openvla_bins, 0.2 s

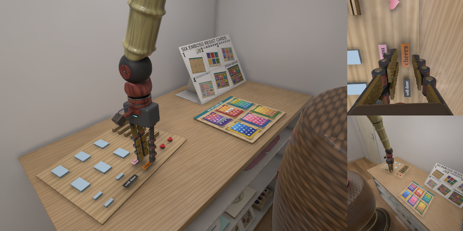R -83 121 673, 4 87 49, 83 24 -50, 26. Base. Camera 489, -5 -87 -49

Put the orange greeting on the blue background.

128 131 129 128 128 128 50 128 128 128
